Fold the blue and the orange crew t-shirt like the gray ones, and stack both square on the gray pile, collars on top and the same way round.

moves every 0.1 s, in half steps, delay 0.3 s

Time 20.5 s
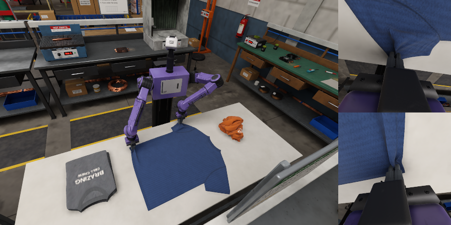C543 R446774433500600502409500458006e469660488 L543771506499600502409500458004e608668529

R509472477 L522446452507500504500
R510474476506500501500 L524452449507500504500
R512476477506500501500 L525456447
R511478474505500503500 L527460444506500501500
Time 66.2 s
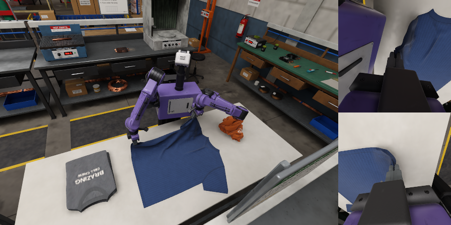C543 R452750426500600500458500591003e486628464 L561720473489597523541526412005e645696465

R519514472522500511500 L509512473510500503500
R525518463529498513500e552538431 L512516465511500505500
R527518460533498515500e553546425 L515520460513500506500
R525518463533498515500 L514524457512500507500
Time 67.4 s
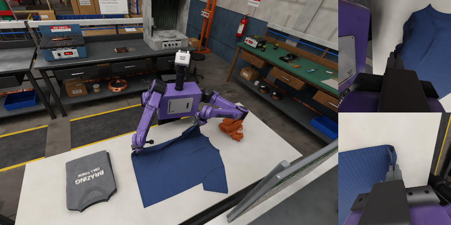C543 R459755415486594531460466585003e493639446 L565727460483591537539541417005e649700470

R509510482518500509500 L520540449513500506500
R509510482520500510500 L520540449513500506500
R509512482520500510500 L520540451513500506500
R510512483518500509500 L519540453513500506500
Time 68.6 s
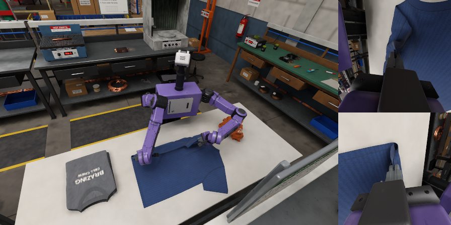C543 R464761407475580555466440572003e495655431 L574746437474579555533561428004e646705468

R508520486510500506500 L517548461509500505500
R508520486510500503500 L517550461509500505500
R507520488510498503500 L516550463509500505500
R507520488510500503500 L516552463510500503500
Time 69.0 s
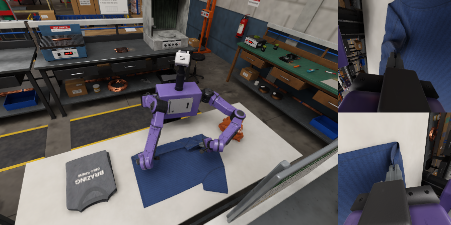C543 R465763404473576559468435569003e495661427 L577753431473575560532566432004e643706464

R507520488511500505500 L515552464511500505500
R506520490511500505500 L515550467510500503500
R505518491 L513544471507500504500
R504514493507500504500 L511534478505500503500
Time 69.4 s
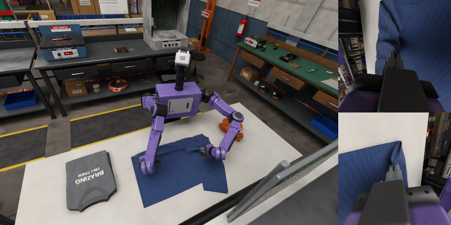C543 R466766402471572563469431565003e495666424 L579760425471571564530570435004e639708461

hold
hold
hold
hold
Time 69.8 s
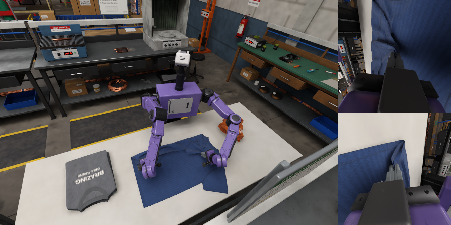C543 R467769401470568567471427562003e495672422 L582767420469567567528574439004e634710457

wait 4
R499500497 L500500500
R498500492 L501500498
R498500485 L501502498
R496500479
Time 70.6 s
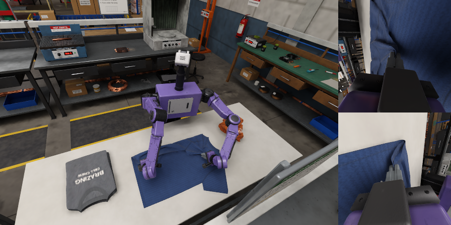C543 R467770401469567567472426561003e495673422 L582769420469567567528574439004e633710456

R497502475 L501502498
R497502475 L501502498
R498502476
R497500482
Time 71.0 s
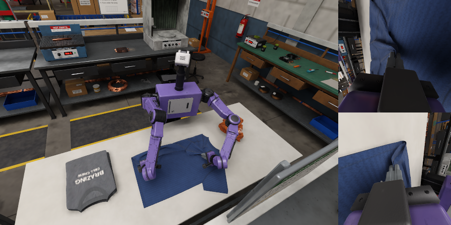C543 R467770398469567567472426561003e494674421 L582769419469567567528574439004e633710456

R498500487
hold
L500500500
hold
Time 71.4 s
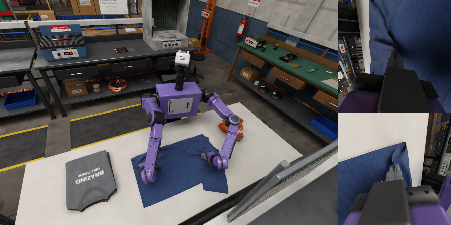C543 R467770395469567567472426561003e492677420 L582769419469567567528574439004e632710456

hold
hold
hold
hold
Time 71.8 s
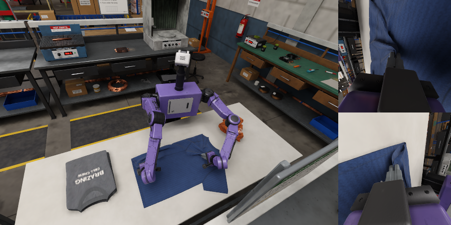C543 R467770394469567567472426561003e492677419 L582769419469567567528574439004e632710456

hold
R501498498502500501510 L501498498500498500509
R501498498502500501517 L502498497500498500516
R502496497
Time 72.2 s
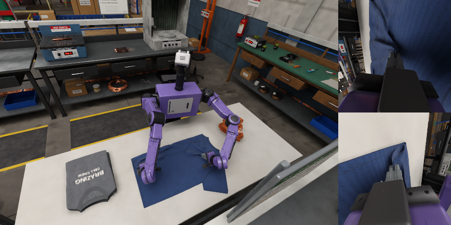C543 R467770394469567567472426561003e492677419 L582769419469567567528574439004e632710456

R502498497500500500507 L500498496500500500507
R502496497 L500496496
R502496497500500500507 L500496496500500500507
R502496497 L502496497
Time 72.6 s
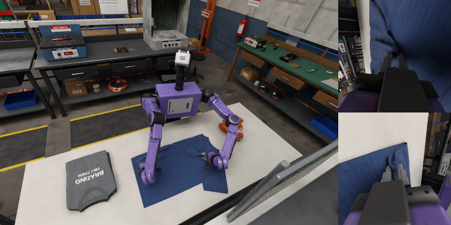C543 R467770394469567568472425560027e492677419 L582769419468567567529574439028e632710456

R502496497 L502496497
hold
R502498497498500499500 L502496497
R505488489495500497500 L505488489495500497500
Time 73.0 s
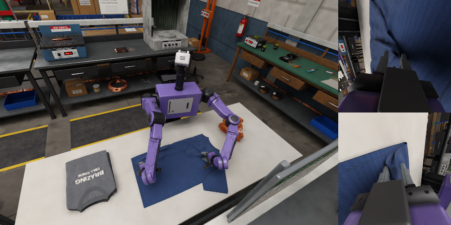C543 R467769393469567568472425560034e492678419 L583768418468567567528574440034e632710456

R509476477490500494503 L511476478490500494500
R516460463484500492500 L517460464482500491500e503474495
R521448447476500490500 L523448451476500490503e503468495
R524444437471500487500 L527444439471500487500
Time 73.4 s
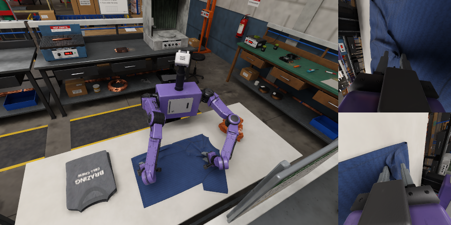C543 R467768392469568567471426561036e492677419 L583768417469568567529574439034e632709455

R525444431467500485500 L530446436467500485500
R528448428465500484500 L532448433465500484500
R528450428464500483500 L532452433464500483500
R529454426464500483500 L532454433464500483500
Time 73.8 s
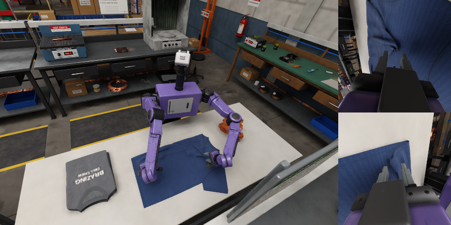C543 R471761384473577558468436570037e491671421 L587760410473577558533564430037e632705455

R529456426462500482500 L533456434462500482500
R528458423461500483500 L533458434462500482500
R528460423461500483503 L534462432462500482500
R527464421463500484500 L533466431464502483500
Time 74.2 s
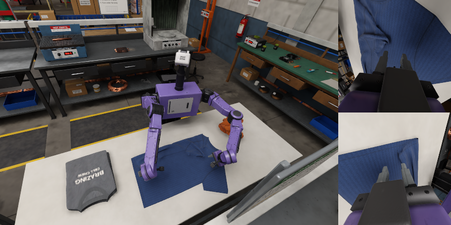C543 R475753373481589542462454580037e490665423 L591753399480589542538546420037e632698454

R527468421464500483500 L533470431464500483503
R528474419464500483500 L533474431463500484500
R527478421464500483500 L533478434463500484500
R524484430467500485500 L531484442467500485500
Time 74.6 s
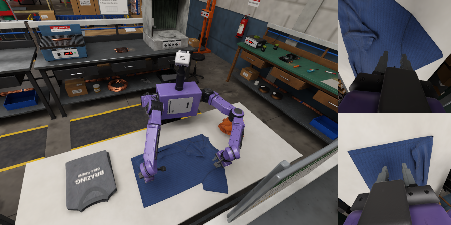C543 R479747361489597524459474588040e488660425 L597747389489597524541526413040e633694454

R520488444474500489500 L525490452475500487500
R513492463484500492500 L516494470484500492500
L508498484
hold
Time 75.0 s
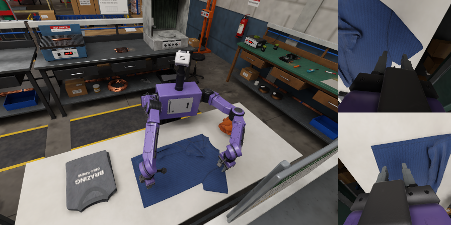C543 R483744350498600506458494590040e487660425 L602744379497600506542506410040e633692455

hold
hold
R500500500 B501500500
B507500500
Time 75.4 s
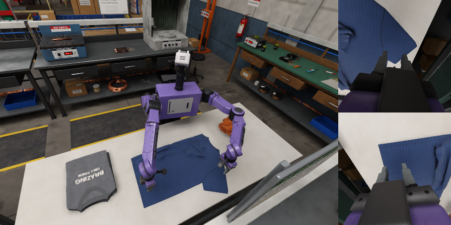C543 R484743346500600501458499591040e486660425 L603744376500600500542500409040e633691455

B515500500
B517500500
R501504494500500500500 L501504494 B511500500
hold
L498494508498500499500
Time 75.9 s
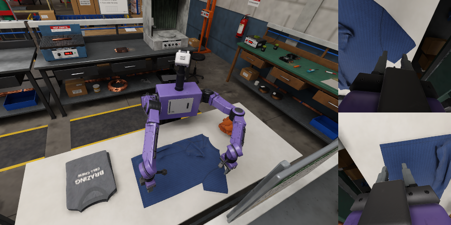C543 R485743344500600500458500591040e486660422 L603743374500600500542500409040e633691452

hold
hold
hold
hold
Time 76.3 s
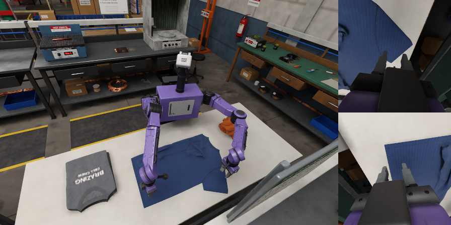C543 R486744340500600500458500591040e487660419 L604744370500600500543500409040e634691449

hold
R500498504
hold
hold
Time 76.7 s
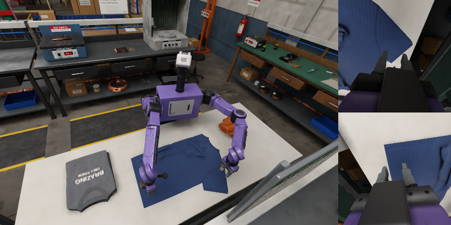C543 R486744340500600500458500591040e487660419 L604744370500600500543500409040e634691449

hold
hold
hold
R496508495 L504508493
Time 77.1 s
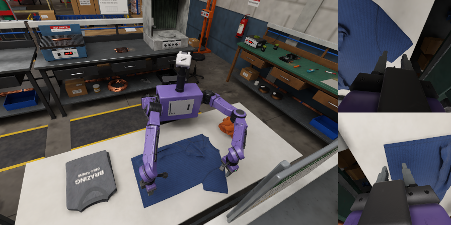C543 R486744341500600500458500591040e487659419 L604744371500600500543500409040e634691449

R491522488500500500497 L509520482500500500497
R484540476 L513540468
R481556470 L516554458
R478566468 L517566457
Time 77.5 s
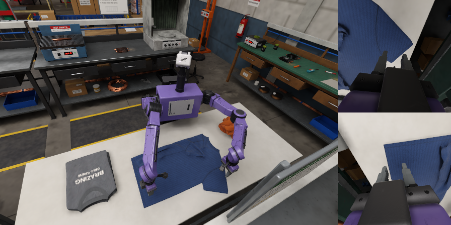C543 R486744341500600500458500591040e487660419 L604744371500600500542500409040e634692449

R479572469500500500497 L516570458500500500497
R482574475 L516574463
R485576479 L514576469
R489578484497500501500 L513580475498502499500
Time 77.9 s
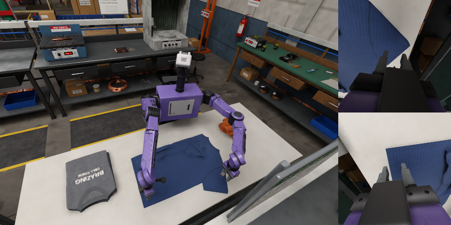C543 R483751337500600501458500591037e485667415 L607751365500600500543500410037e629695446

R489578487 L511578478
R494570491 L507570485
R496558495 L503556490
R497540498 L501540494
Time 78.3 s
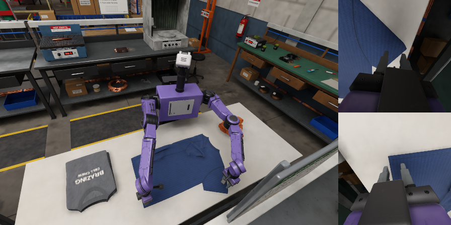C543 R481762333500600501458499591034e483677411 L609762360500600501542501409034e622700442

R498526499 L501528498
R500516500 L501518498
R500512500 L500514500
R500512500 L500512500
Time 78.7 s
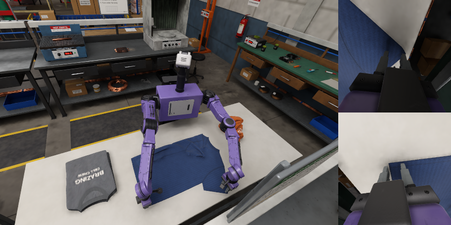C543 R480772332500600500458500591034e482685410 L610772358500600500542500409034e616705441

R500512500 L500512500
hold
hold
R500504500
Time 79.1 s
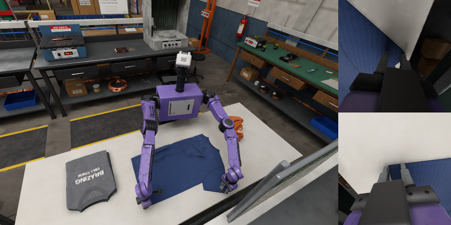C543 R480775332500600500458500591034e481687409 L610775358500600500542500409034e615706441

hold
L500502500
hold
R500504500500502500496 L500502500500500500496
R499504502 L499502502
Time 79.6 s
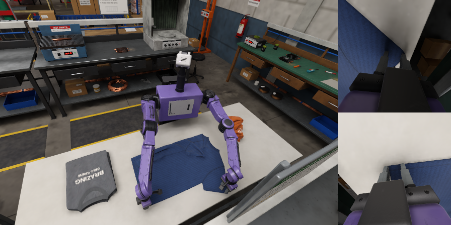C543 R480775332500600500458500591034e481688409 L610776358500600500542500409034e615707440

R498504503500500500495 L498502503500500500495
R497504505 L497502505
R497504505500500500496 L497502505500500500496
R496504507 L499502506
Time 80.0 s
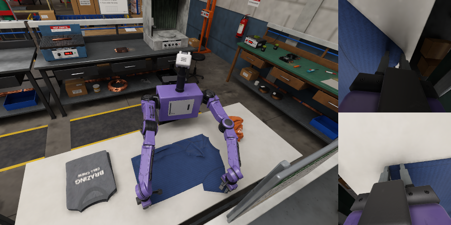C543 R480775332500600500458500591025e481688409 L610776358500600500542500409025e615707441

R498504508500500500496 L497502505502500501496
R497504510 L497502505
R498504508500500500495 L497502505502500501495
R496504507 L497502505
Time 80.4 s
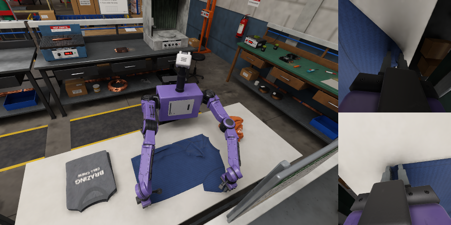C543 R479775333500600499458500591017e482686410 L609776359500600500542499409017e617707441

R496504507500500500494 L499502506500498500494
R496504507500500500494 L499502506500498500494
R496504507 L497502505500500500495
R497504505
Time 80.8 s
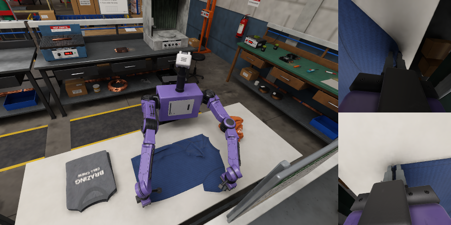C543 R479775334500600499458501591006e482684410 L609776360500600500542500409003e618707442

hold
R499504502503500499490
R499504502
hold
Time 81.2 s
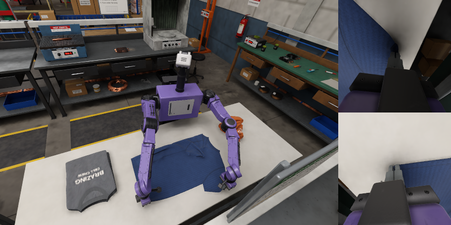C543 R478775335500600499458501591006e482683410 L609776361500600500542500409002e620707442

L500502500
R499500502 L499498502
R498498503 L499492502
R498492503 L500482504
R497486505 L499474506
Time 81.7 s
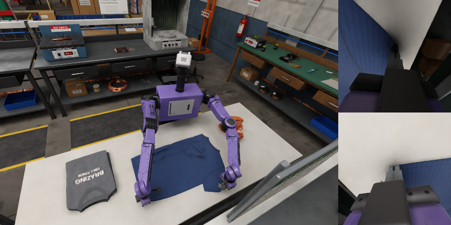C543 R478775335500600500458500591004e482683410 L608776361500600500542500409002e620707442

R499482506 L498468508
R498480508 L498466508
R498480508 L499464506
R497480505 L496466507
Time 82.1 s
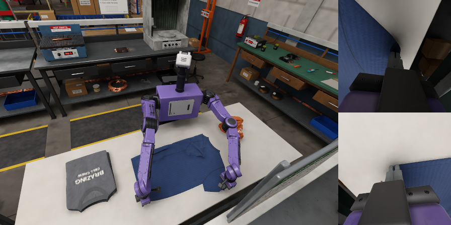C543 R478774335500600500458500591004e482681410 L608773361500600500542500409002e622705443

R497482505 L497472505
R498486503 L497476505
R498490503
hold
